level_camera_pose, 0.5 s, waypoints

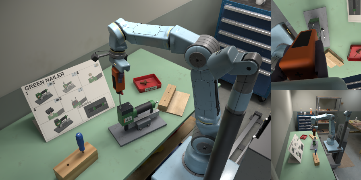R -90 642 878, -15 98 -11, -53 1 85, 41. Base. Camera 1016, 0 64 77, 100 0 0
R477661469485598489447501585041 B500500500

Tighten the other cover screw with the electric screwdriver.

R478664469485598489447501585032
